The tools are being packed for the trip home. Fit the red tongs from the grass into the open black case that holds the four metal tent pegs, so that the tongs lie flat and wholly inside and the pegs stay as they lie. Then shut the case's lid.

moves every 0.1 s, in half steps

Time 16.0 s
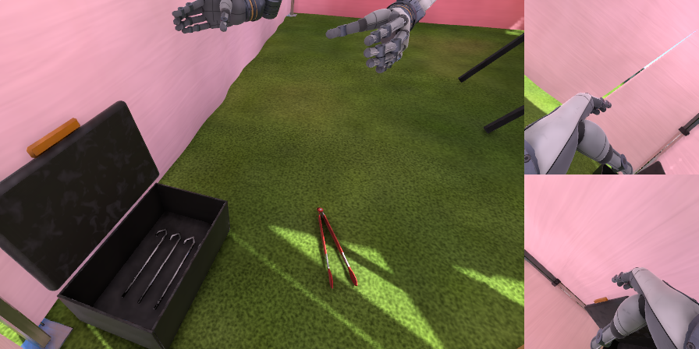C542 R464548435466517407406490533096t515488623i521606624m504606625r487607622l472604602e470511515 L535541379407517467469515594096t515512623i521394624m504394625r487393622l472396602e613525469

Rt500501500i500499500m500499500r500499500l500499500 Lt500499500i500501500m500501500r500501500l500501500
R502502493500496500500t500512501i500488501m500488500r500488500l500491505 L500500500499500498500t500489501i500512501m500512500r500512500l500509505
R505502484502492499500t500511501i500487501l500492504 L497502500499502496500i500513501l500508504
R509504468503484500500t500514501i500487501m500488500r500489500 L494506499497506490500t500490501i500512500m500512500r500512500
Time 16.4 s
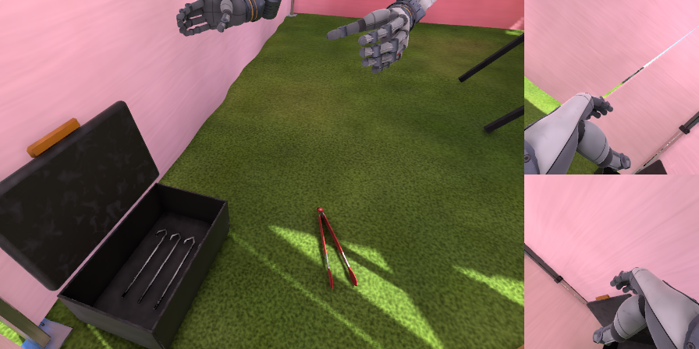C542 R465549433470518406405490528081t515498624i521594625m504596625r487596622l472596607e469511514 L535541379407519468470516594082t515502624i521406625m504405625r487404622l472404607e613525469

R513506451504476499500t500513500i500488500m500488500r500489500l501490504 L493508500495508484500t500494500i500505500m500505500r500505500l501504502
R517510435504470499500t500513500i500489500m500488500r500488500l500487502 L490510500495508479500t500498500i500501500m500501500r500504500l500502501
R520510426504466499500t500512500i500490500m500488500r500488500l500487501 L487510499495510476500t500491501i500504501m500502500
R522510422507462500500t500505500l500493500 L486512501494512472500t500498500i500501500m500501500
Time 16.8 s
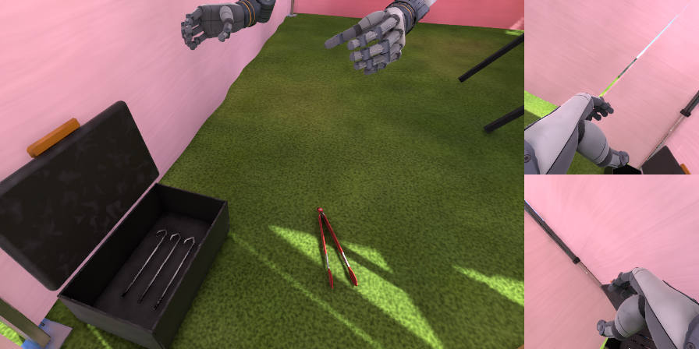C542 R469551418492521402401490506053t515513624i521581626m504582625r488582622l473581609e465513509 L533544380409533473481524595071t515496625i521411626m504408625r488409622l472407608e612526468

R522510422507462500500t500508500i500496500m500498500r500494500l500498499 L486514501494514472500t500493500i500504500m500502500
R523508423507462500500t500502500i500495500m500495500r500495500l500498500 L484514499493514473500t500491500i500505500m500503500
R522508429507462500500t500503500 L484514499491512472500t500502500i500498500m500501500
R524506435508462504500t500506499i500495499m500497499 L486514501493512470500
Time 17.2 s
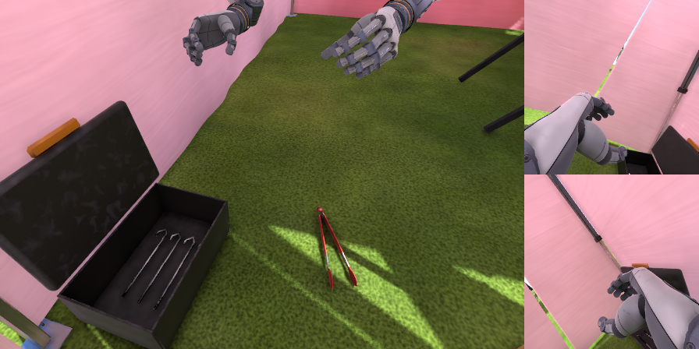C542 R476553402520526406403490477044t515517624i521575626m504576625r488577622l473578609e458513501 L530548380416550480496531595065t515491625i521413626m504410625r488409622l472407608e610527467

R525504442508464507500t501519496i500490498m500495499 L488514501494514472500
R526500448508464507500t500501500i500501500m500499500 L491514502494514472500
R528498450508462507500t500495501 L494516502494512472500
R529498451509462508500 L500516500494512472500
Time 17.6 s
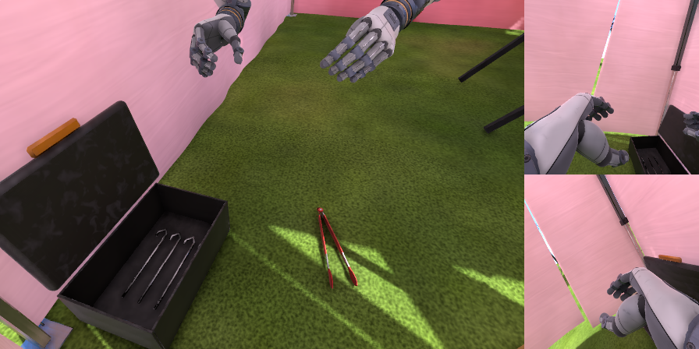C542 R483553391543532416414487451039t515521624i521575625m504575625r488576622l473578609e452513494 L528552380426566485512534593071t515496625i521410626m504410625r488409622l472407608e608529464

R526500454507464510500i500502500 L504516499494514472500
R524500455506464511500 L507516500494514472500
R523498461507466512500 L507516500496512471500
R521498467508466514500 L507518500496512471500
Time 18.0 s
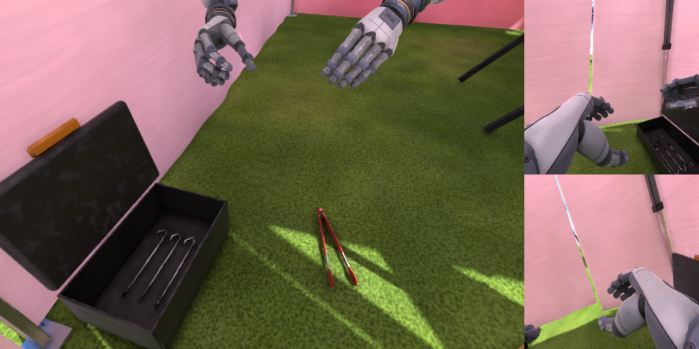C542 R489554383560541432431483429042t515519624i521575625m504575625r488576622l473578609e448512486 L531556380441580489528533590071t515496625i521410626m504410625r488409622l472407608e609530460

R519498471508466514500 L507518500494512472500
R517496473506466515500 L510518500496514471500
R518498477505466516500 L510516500497514472500
R517498475505466516500 L513518501497514472500
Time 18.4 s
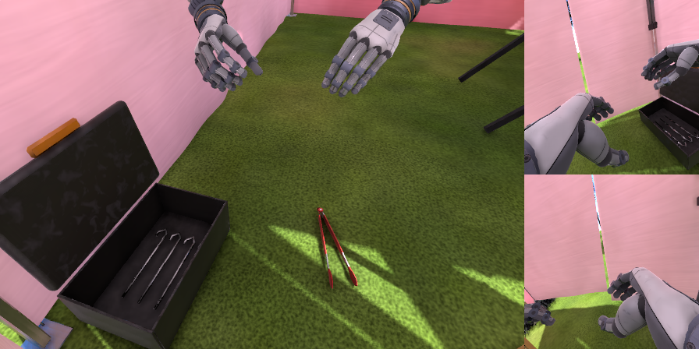C542 R493554378570551451455480413042t515519624i521575625m504575625r488576622l473578609e445510479 L533560380458590491544528585071t515496625i521410626m504410625r488409622l472407608e610530455

R515498477505468516500 L517518503497514472500
R512498479503468518500e518524484 L520516503498516474500
R510500483503468518500e526532488 L521516502498516474500
R508504484503468518500 L521516502500516473500
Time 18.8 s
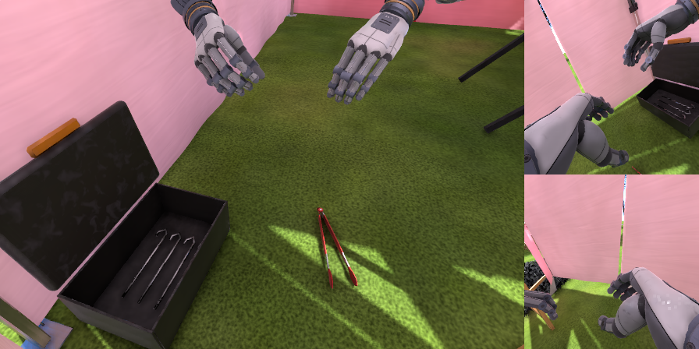C542 R496554374573562470480478405042t515519624i521575625m504575625r488576622l473578609e447513474 L538564381477597494558519579071t515496625i521410626m504410625r488409622l472407608e614530449

R509500481501466519500 L522518503500516473500
R510500480501468519500 L522518503501518474500
R510500480500468520500 L522518506502520476500
R510502480500468520500 L522518506501522477500
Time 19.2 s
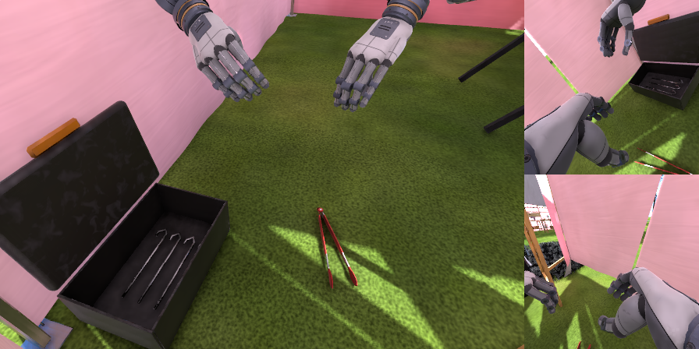C542 R498555370568572488507477403042t515519624i521575625m504575625r488576622l473578609e448514465 L544568382495600497572506570071t515496625i521410626m504410625r488409622l472407608e617528442

R509502478500468520500 L522518506501522477500
R512502479498468521500 L520520507503524480500
R513502478498468521500 L519520506501524482500
R515502477497468520500 L515522507501526484500
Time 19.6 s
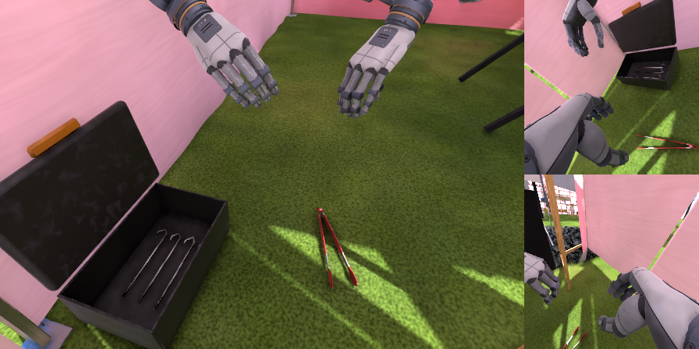C542 R500556366557582502533479408042t515519624i521575625m504575625r488576622l473578609e450514453 L549572384509600497583494556071t515496625i521410626m504410625r488409622l472407608e620526436

R517500475497468520500 L512524506501528487500
R519500476497468520500 L509528506498530491500
R518500477497468520500 L505530504496530495500
R519498476495468521500 L501534502493530498500
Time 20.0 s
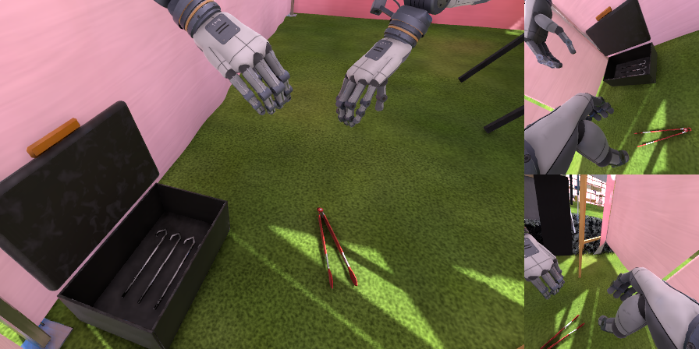C542 R503556361543589513558484420042t515519624i521575625m504575625r488576622l473578609e454511440 L551578384514599493593490536071t515496625i521410626m504410625r488409622l472407608e623523431

R521496477495468521500 L499538498491528502500
R520494480497468520500 L494540499491526504500
R520490480498468521500 L490544497488526507500
R520490483499472518500 L489542496486522508500
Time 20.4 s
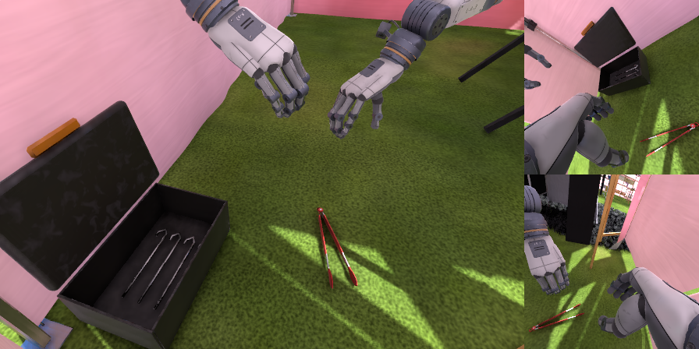C542 R507555357524595519577493437042t515519624i521575625m504575625r488576622l473578609e460506427 L549587383508598482598495518071t515496625i521410626m504410625r488409622l472407608e624522429

R520490483497474517500 L492538496486518508500
R515492487498478514500 L493530498489514506500
R510494490500484510500 L496520498492510503500
R505498496499492506500 L497510500495504504500
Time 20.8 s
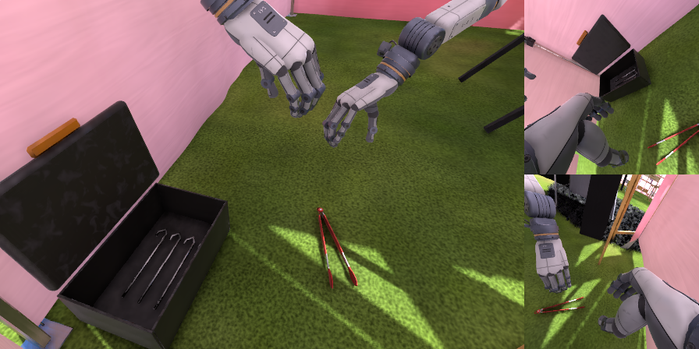C542 R509553355513597521586500449042t515519624i521575625m504575625r488576622l473578609e467502419 L547593382503597474600499508071t515496625i521410626m504410625r488409622l472407608e623523428

R502500499
L500502500
hold
hold
R500502500 L500502500
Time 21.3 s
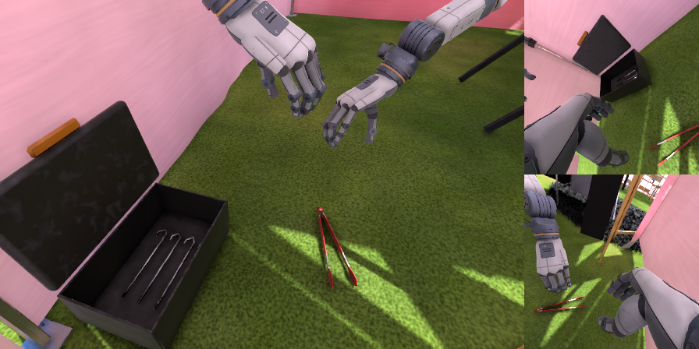C542 R509553355512597521586500449042t515519624i521575625m504575625r488576622l473578609e467502419 L547593382502597474600500509071t515496625i521410626m504410625r488409622l472407608e623523429

R500508500e497506500 L500508500e498512504
R500518500e496516498 L500518500e500522503
R500528500e497526500 L500526500e500530500
R500534500e500534500 L500534500e500536500
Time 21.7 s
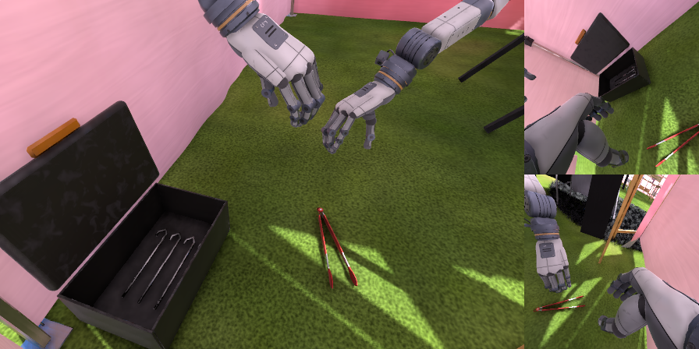C542 R509558355512597521586500449042t515519624i521575625m504575625r488576622l473578609e466505419 L547598382502597474600500509071t515496625i521410626m504410625r488409622l472407608e623527429

R500542500e500540500 L500542500e498540501
R500550500e503544500 L500550500e497544500
R500552500e504546499 L498550501e497544500
R500548500e503544500 L498548501e497544500
